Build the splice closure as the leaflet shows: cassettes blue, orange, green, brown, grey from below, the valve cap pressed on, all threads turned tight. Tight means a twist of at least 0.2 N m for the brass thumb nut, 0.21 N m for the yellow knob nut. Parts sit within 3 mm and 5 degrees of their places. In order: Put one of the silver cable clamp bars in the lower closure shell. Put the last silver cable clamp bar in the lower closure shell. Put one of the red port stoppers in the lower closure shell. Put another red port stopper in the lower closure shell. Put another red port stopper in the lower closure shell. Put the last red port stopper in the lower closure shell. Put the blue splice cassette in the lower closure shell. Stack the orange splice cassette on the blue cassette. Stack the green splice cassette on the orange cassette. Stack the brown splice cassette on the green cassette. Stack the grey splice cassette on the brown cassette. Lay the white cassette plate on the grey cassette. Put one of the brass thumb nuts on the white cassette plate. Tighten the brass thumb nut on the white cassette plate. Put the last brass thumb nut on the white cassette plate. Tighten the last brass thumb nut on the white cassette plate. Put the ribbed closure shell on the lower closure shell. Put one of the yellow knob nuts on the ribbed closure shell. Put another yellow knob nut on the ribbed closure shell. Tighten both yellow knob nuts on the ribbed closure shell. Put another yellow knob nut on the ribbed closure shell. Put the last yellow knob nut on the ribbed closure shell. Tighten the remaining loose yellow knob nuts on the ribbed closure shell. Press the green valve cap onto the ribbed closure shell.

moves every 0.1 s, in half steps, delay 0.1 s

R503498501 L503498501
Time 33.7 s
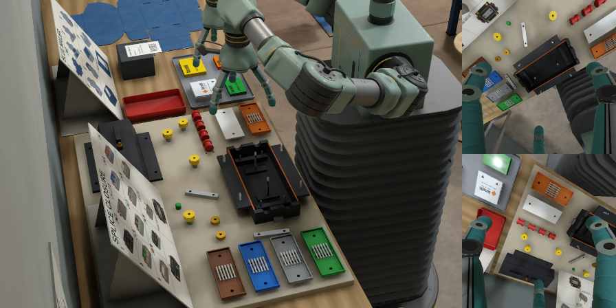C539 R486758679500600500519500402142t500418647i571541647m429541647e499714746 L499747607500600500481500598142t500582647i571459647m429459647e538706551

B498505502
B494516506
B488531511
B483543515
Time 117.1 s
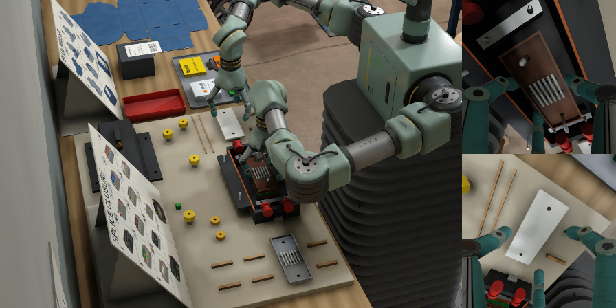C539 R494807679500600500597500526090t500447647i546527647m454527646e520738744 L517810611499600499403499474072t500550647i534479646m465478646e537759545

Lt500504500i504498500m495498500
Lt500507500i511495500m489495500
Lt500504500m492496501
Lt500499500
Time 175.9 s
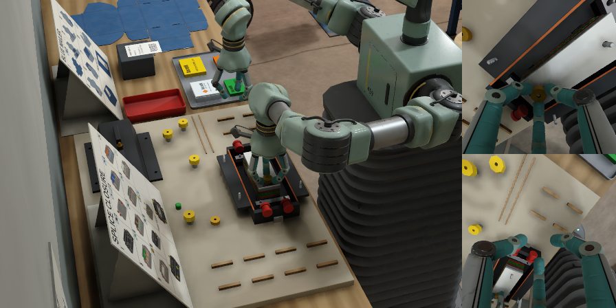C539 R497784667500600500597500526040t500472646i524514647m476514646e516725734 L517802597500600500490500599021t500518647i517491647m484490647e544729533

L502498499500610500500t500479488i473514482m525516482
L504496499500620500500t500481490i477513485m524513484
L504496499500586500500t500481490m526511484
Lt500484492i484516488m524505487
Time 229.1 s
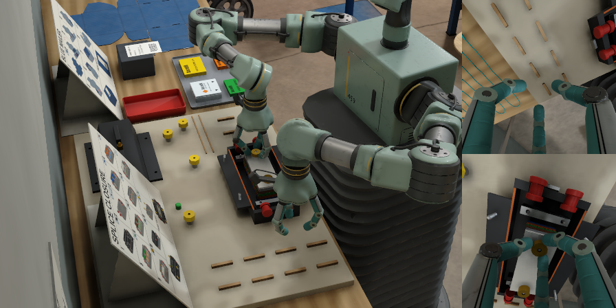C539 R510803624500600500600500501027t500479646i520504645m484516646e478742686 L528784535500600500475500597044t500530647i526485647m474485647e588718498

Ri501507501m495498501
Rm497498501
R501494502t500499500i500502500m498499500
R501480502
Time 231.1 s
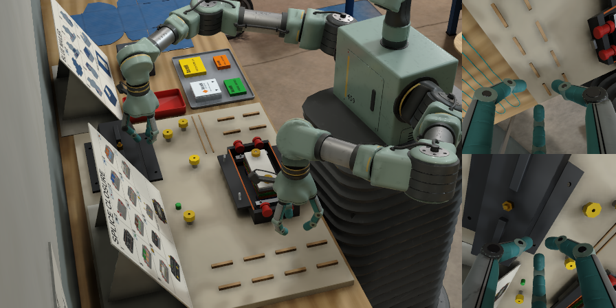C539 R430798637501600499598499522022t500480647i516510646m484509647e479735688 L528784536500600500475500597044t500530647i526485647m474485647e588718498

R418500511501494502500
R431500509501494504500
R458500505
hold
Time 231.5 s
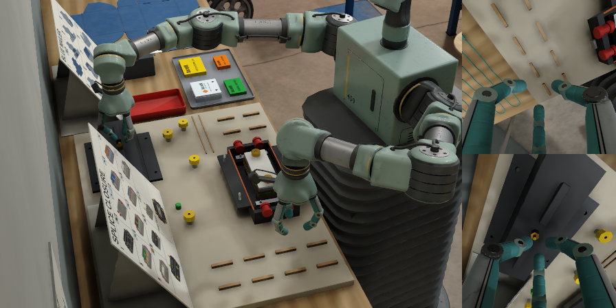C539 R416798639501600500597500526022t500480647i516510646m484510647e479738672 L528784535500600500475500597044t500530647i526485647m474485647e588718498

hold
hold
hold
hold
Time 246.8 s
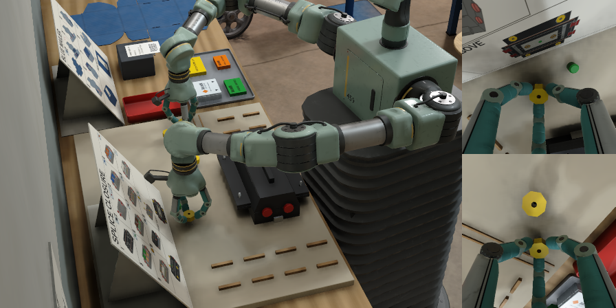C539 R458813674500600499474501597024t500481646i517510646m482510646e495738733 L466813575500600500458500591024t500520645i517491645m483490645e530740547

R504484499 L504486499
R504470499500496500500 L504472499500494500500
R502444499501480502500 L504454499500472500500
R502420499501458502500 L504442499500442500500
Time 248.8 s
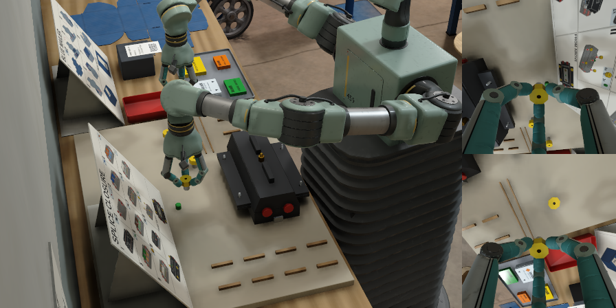C539 R458784675500600500418500558024t500481646i517510646m482510646e499724734 L466784576500600501418500443024t500520646i517490645m482490645e532724549

B469467454
B467465450
B471470456
B481480471
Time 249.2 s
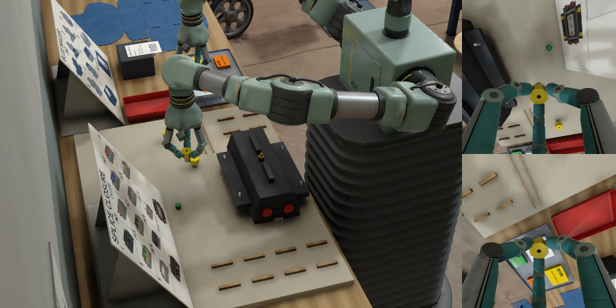C539 R472784714500600499427501569024t500481646i517510646m482510646e523724767 L466784614500600500411500455024t500520646i517490645m482490645e527724580

hold
hold
hold
hold
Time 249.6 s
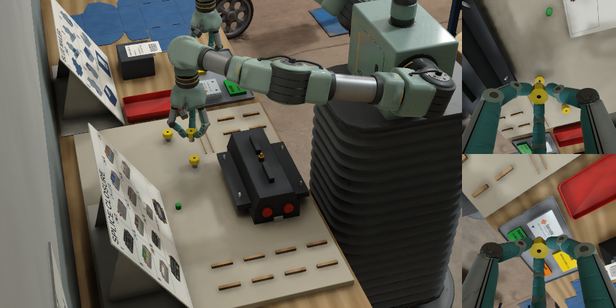C539 R475784719500600500429500571024t500481646i517510646m482510646e525724770 L466785619500600501409501458024t500520646i517490645m482490645e527725583

hold
hold
hold
hold
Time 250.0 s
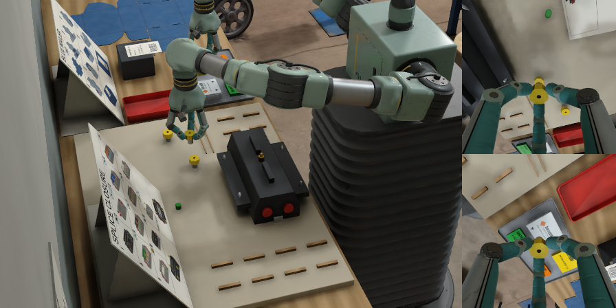C539 R476784722500600499429500571024t500481646i517510646m482510646e526724771 L467784622500600500409500458024t500520646i517490645m482490645e527724584

hold
hold
L504496501
hold
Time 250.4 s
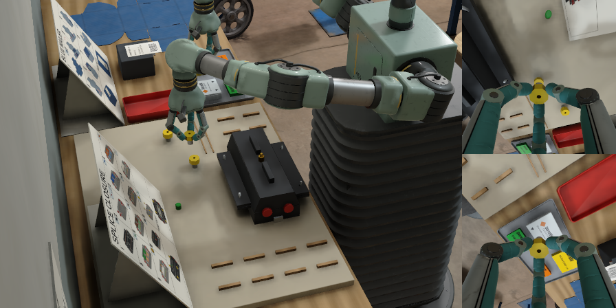C539 R475784720500600500429500571024t500481646i517510646m482510646e526724771 L466785620500600500409500458024t500520646i517490645m482490645e527724583

R510496491 L511498495
R522498464 L524502476
R541500431 L544508451
R565500398 L566512427
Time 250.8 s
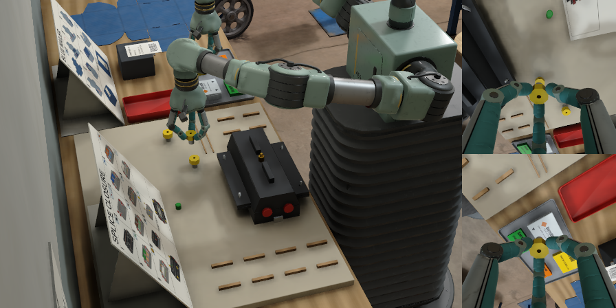C539 R477785717500600499429500571024t500481646i517510646m482510646e524724769 L469785619500600500409500458024t500520646i517490645m482490645e529724578

R579500377 L584516411
R587502367m511493495 L593518402500502500500
R588502364500502500500 L595518402
R588502366 L594518404
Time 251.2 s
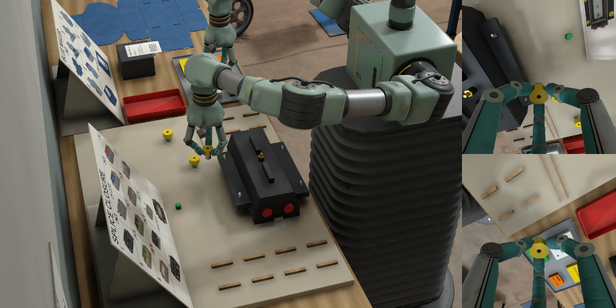C539 R491785696499600500429500571024t500481646i517510646m482510646e516722759 L483788603499600500409499458024t500520646i517490645m482490645e538724555

R588504366 L586516413
R587504367 L570514428499502498500
R586506365e444490365 L550508451
R587510367 L528504475
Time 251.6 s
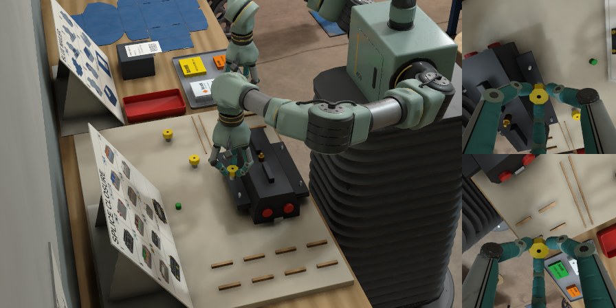C539 R504786675499600500430499571024t500481646i517510646m482510646e508720744 L496791590499600500409499459024t500520646i517490645m482490645e548725542

R587514367497502499500
R587520369
R579522377
R567518400
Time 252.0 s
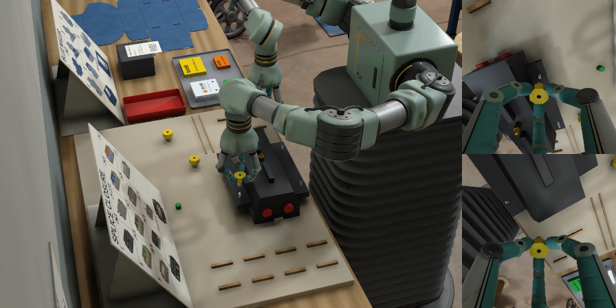C539 R521789647500600500430500572024t500481646i517510646m482510646e499720709 L499792586500600500409500459024t500520646i517490645m482490645e550725539

R549512428
R526506463
R511502488
hold
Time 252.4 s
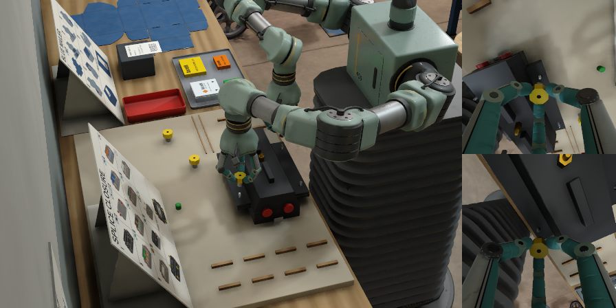C539 R529792635500600500430500572024t500481646i517510646m482510646e499722697 L499792586500600500409500459024t500520646i517490645m482490645e550725539

hold
hold
hold
hold
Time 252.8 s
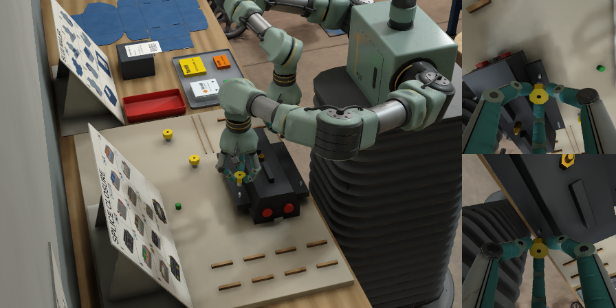C539 R529792635500600499431500572024t500481646i517510646m482510646e499722697 L499792587500600500409500459024t500520646i517490645m482490645e550725539

R499498504
R500498506
hold
hold
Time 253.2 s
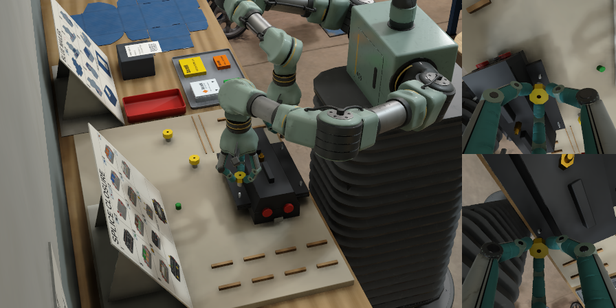C539 R529792635500600499430500572024t500481646i517510646m482510646e499722698 L499792586500600500409500459024t500520646i517490645m482490645e550725539

hold
R501506497 L499506498
R501514496 L499514496
R501520496 L499520496
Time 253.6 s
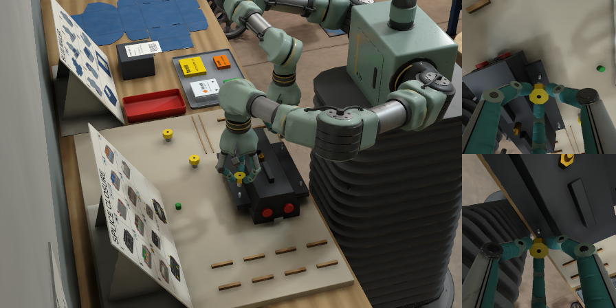C539 R528793635500600499431500572024t500481646i517510646m482510646e499723697 L499793586500600500409500459024t500520646i517490645m482490645e550726539

R501522497 L499520498
R502520499 L500518500
R503518501500492500500 L501516502501492502500
R503512501500454500500 L503512503501454502500
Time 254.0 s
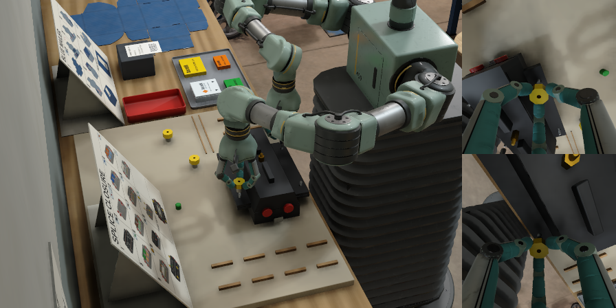C539 R528797634500600500430500572024t500481646i517510646m482510646e498725696 L498797585500600500409500459024t500520646i517490645m482490645e550728539

R503508501500408500500 L503508503500410500500
R504502501501378502500 L503502503500378500500
R505500503501368502500 L503500503500368500500
R505498503500366500500 L502500506500366500500
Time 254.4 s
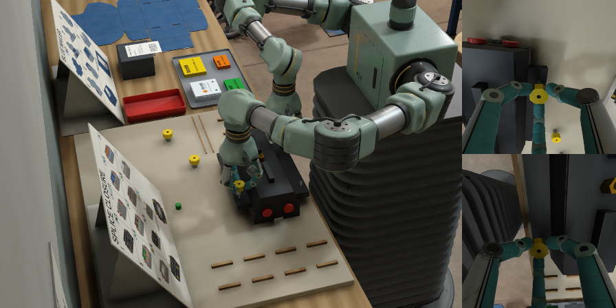C539 R529799634500600500401500515024t500481646i517510646m482510646e499722695 L498799586500600500452500412024t500520646i517490645m482490645e550732538

R501498504500364500500 L500498506500366500500
R499498503500364500500 L497498505500366500500
R499500503500366500500 L497498503500366500500
R502500499500366500500 L498498501500366500500
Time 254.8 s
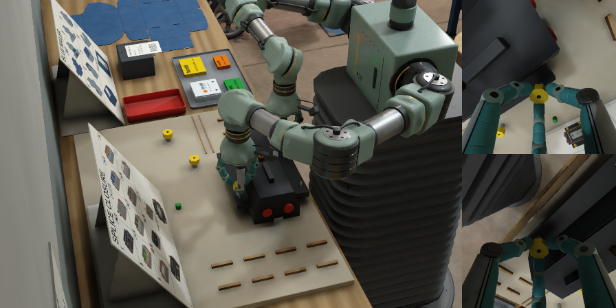C539 R529799634500600500423500436024t500481646i517510646m482510646e501718694 L498799586500600500532500405024t500520646i517490645m482490646e549737538

R504500499500374500500 L500500500500374500500
R504504501500410500500 L503504501500412500500
R503508503500464500500 L503510503500464500500
R501508504500534500500 L501508504501536502500
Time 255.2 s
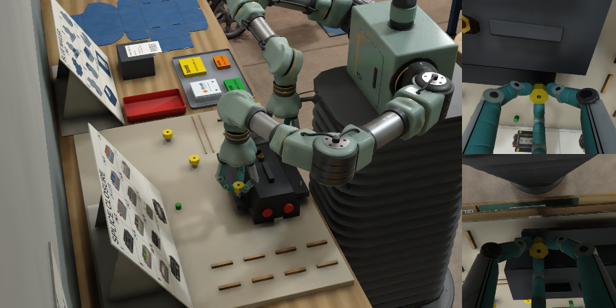C539 R529800634500600500471500404024t500481646i517510646m482510646e501716693 L498800586500600500579500439024t500520646i517491645m482490646e549741537

R501504502500592500500 L501504502501594502500t499496498i496502498m508503496
R503500501500626500500 L501498502501630502500t499495498
R503500501498636501500 L501498502500642500500t499493497i494502497m509503496
R501498502497638503500 L501498502501644497500t499492497i492503497m510504496
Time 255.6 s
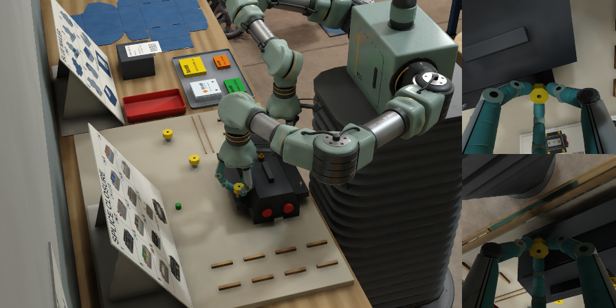C539 R529801634500600500419500442024t500481646i517510646m482510646e500719694 L498801586500600500524500403024t500521646i518491645m483490645e549738537

R501498502495638506500 L501498502503642495500i491503497m510505496
R501498504494638506500e491532505 L501498502505642494500t499492497
R503498503492638507500 L501498502506642494500t499493497
R501498504490638507500 L501498502508642493500t499493497i491504496
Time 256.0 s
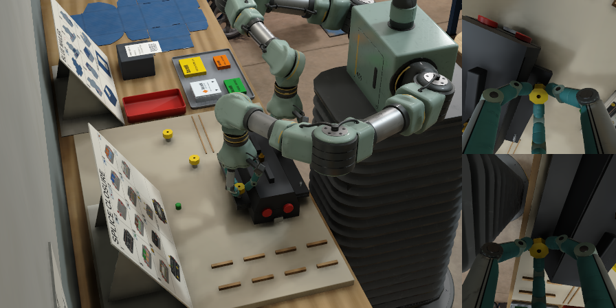C539 R529801634496600499401496512024t500481646i518510646m482510646e499722694 L498801585503600501450503413024t500520645i518490646m483490645e549734539

R501498504490640507500 L501498502511642495500
R503498503487640506500 L501498502513642494500
R504498505485638505500 L501498502513642496500
R504498505484638503500 L501498502514642498500
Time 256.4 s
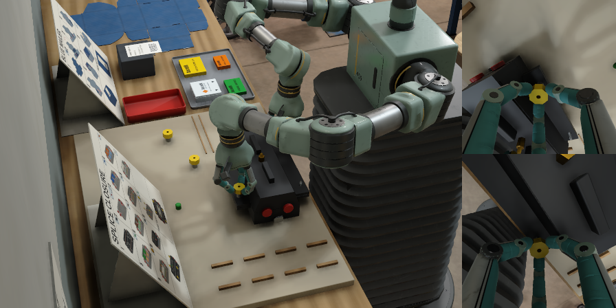C539 R529801634491600498445497583024t500481646i518509646m483510646e498728694 L498801585509600503402509483024t500519645i517490645m482490646e548731541

R502498506485638500500m509492495 L503498501515642502500
R503500503485638498500e492556500 L503498501516642504500t499494498m512506494
R503500503484638496500 L503498501516642504500
R503498503484636496500 L503498501514640504500
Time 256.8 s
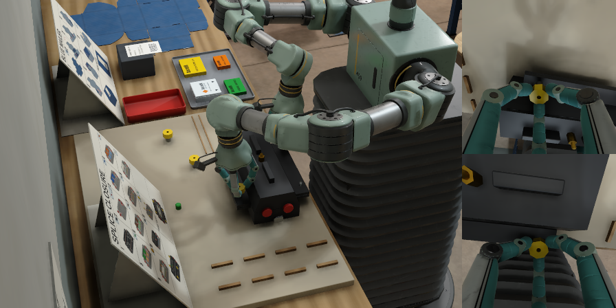C539 R529801635489599497537507593024t500480646i519509646m483509645e496738694 L498801585511599503433505574024t500520645i516490645m482490646e547728542

R503498503486636496500t500510496i488497495m508493496 L501498502514640504500
R503498503486636496500 L501498502514642504500
R503500503486638496500 L501498502516642504500
R503500503484638496500i490497496 L501498502516642504500
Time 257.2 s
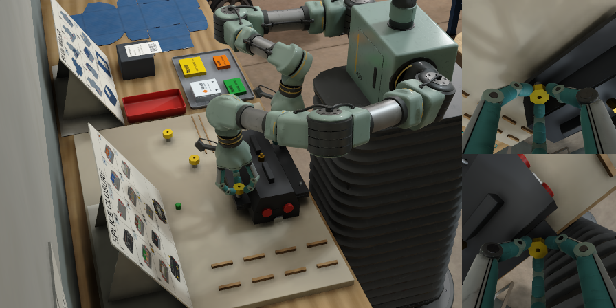C539 R529801635489599497590511543024t500480647i517509645m482509645e496745694 L498801586511599502502497600024t500520646i516490645m482490646e547726543

R504498501484638496500 L501498502516632504500t499492497i494504498
R504498501485638498500t500511495i492496497m511494495 L501498502509592503500
R504500501486636496500e507558489 L501498502504546501500
R504500501486634496500e506546492
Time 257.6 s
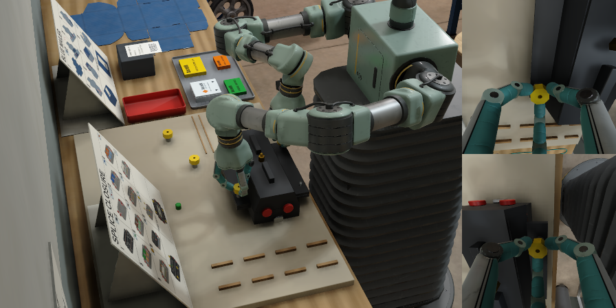C539 R529801635489599497586508450024t500480647i516509645m481509646e497756692 L498801586510599503568491573024t500521646i517491645m482491645e547725543

R503500501486628496500
R503498501489590499500
R503498501494546500500
hold
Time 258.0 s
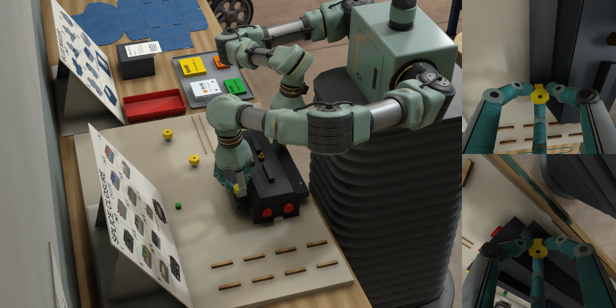C539 R529801635489599497544502410024t500481646i516509645m481509646e497761691 L498801586511599503569491572024t500521646i517491645m482491645e547725544

hold
Rt500509496i494495497m513493493
Rt500508497i495496498m511495495 Lt499493497i495502499m510503496
Rt500503499i498499499m504498498 Lt500497499i498501500m504501499
Rt500499500i500501500m499500500 Lt500501500i501500500m499500500
Rt500498500i502501500m498501500 Lt500502500i502499500m498499500
Rt500497500i503502500m498501500 Lt500503500i503498500m498498500
Rt500497500m498501500 L503498501
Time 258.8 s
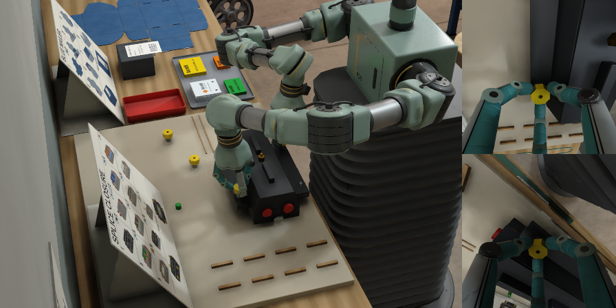C539 R529801635489599497542502409028t500478646i518510645m478510647e497761691 L497801586511599503569491572028t500524647i519491645m480490646e546725544

Rm498501500 Li501499500m499499500
Rt500498500i502501501m499502500 Lt500501500i501499500m499499500
R503498501500494500500t500498500i502501501m500502500 L503496501500496500500i502498501m499499501
R503490501505458503500i502501501e494460506 L501490502496460499500t500501500m499498501
R503484503509414503500i502501501e490436514 L501482502491416499500i502498501
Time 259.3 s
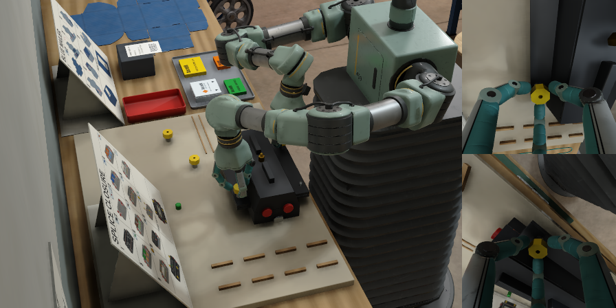C539 R529801634489599497544502410034t500475646i520512646m477512647e497760691 L498801585511599503567491573033t500525647i521489646m479488646e547725543

R503480503514382504500e493426511 L500480500487382498500m499499500
R504482505516370504500 L500482500486372496500
R503486503516366504500 L501486502486370496500
R503496503516366504500 L501496504486370496500
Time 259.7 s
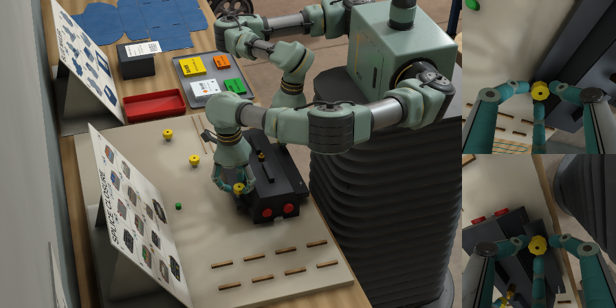C539 R529798635488599497592510461035t500475646i522513647m477513647e496747693 L497798585511599503505497600035t500526647i522487646m478487646e547724543

R503498501515366502500 L503498501484370496500
R501496502513366502500 L503498501484370496500
R501496502514366504500 L503496501484370496500
R501496502514366504500e504460507 L503496503487370498500
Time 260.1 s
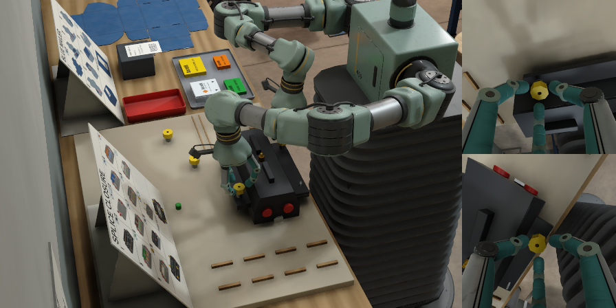C539 R529798635489599497594511533035t500474646i522513647m477513647e496740693 L497798585511599503439505579035t500526647i522487646m477487646e547725543

R503498501514366504500 L501496504487370498500
R503498501516366504500 L503498503486370496500
R503496501514366504500 L501496502486370496500
R501498502516366504500 L501498502484370496500
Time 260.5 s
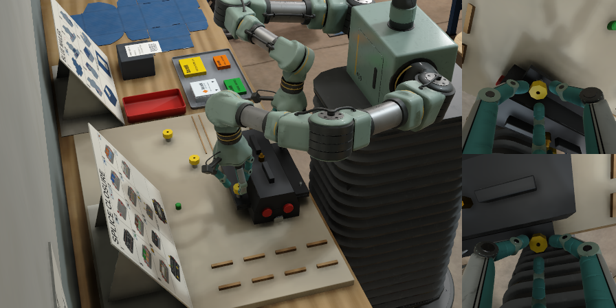C539 R529798635489599497528506596035t500474646i522513647m477513647e498730694 L497798585511599503401511500035t500526647i522487646m477487646e547728542

R503498503516366504500 L503498501484370496500
R501496502514366504500 L503498503486370496500
R503496501514366504500 L503498501486370496500
R501498502514366504500 L503498501486370496500
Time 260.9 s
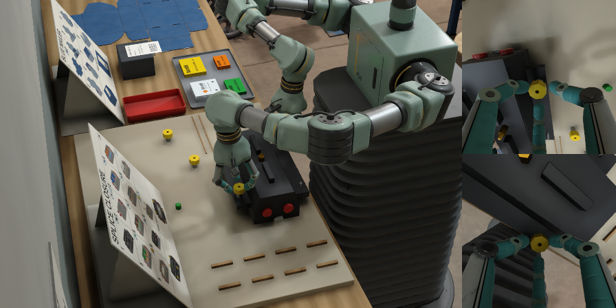C539 R529798635489599497448497585035t500474646i522513647m477513647e499722693 L497798585511599503432509427035t500526647i522487646m477487646e547731541

R503500503516366504500 L501498502484370496500
R501500502516366504500t500503500i497498500m503499500 L503498501484370496500t500497500i498501500m503501500e498510501
R501504502516366504500t500505500i496497500m505498500 L503504503486370496500t500495500i496502500m504502500
R499508503514366504500i496497500 L505508503486370496500t500495500
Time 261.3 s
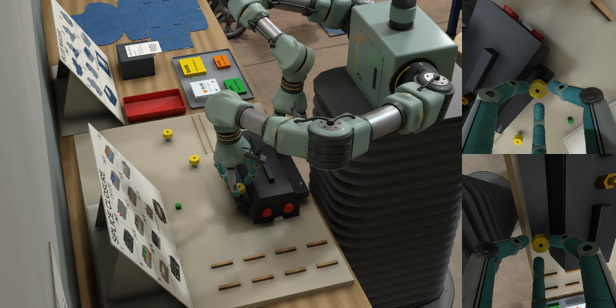C539 R529798635489599497402489518033t500476646i521512647m478512647e502715692 L497798585511599503506502400033t500524647i521488646m479488646e547733541

R499510503514366504500t500501500i499499500m501499500 L505512503486370496500t500496500i496502500m504503500
R501510502513376502500t500503499i495497498m505497498 L503510503487380498500t500498499i498502499m503502499
R501508502506450500500t500505498i492495496m508496496 L503508503494452500500t500494498i493504497m507504497
R501504502496542499500t500506498i491494496m509495496 L503504503503538501500t500490496i488506495m510506495
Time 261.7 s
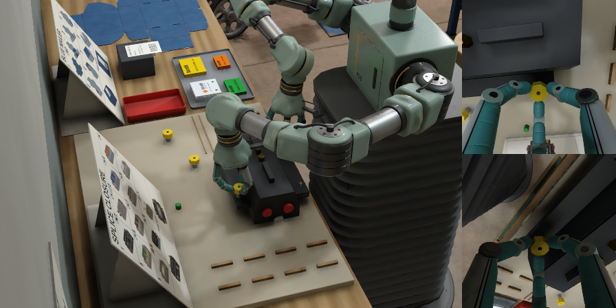C539 R529800635489599497419489443026t500480646i518511647m481510646e503712691 L498800585511599503573494432026t500521647i519489646m483490646e547737540

R501500502489610497500t500506498i491494496m510495496 L503502503511604503500t500490496i488506494m510506495
R501500502484634496500t500507497i489495495m510494495 L501500504514626504500i489508494m510505495
R501500502484640496500t500507497i487496495m510493495 L501500502514632504500i490508495m511504495
R501500504484640496500t500508497i486496494m511492495 L501500502514634504500i490509495m511503495
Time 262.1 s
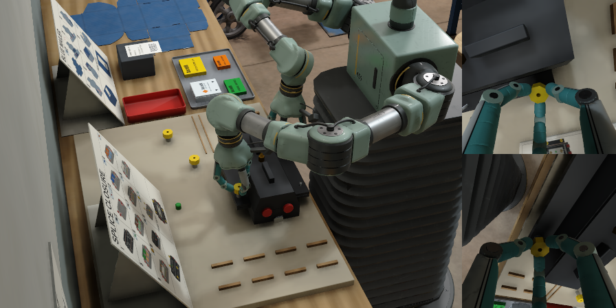C539 R529800634489599497401489489024t500481646i519509646m483510646e502716692 L498800585511599503535499406023t500519646i517488646m483492645e547735541

R501500504484640496500m510493495e484548509 L501500502514634504500
R501500504484640496500i485496494 L501500502516632504500
R501500504484640496500 L503500501514632504500
R501500504484640496500t500508496i485497494m508493496 L503500501514632504500
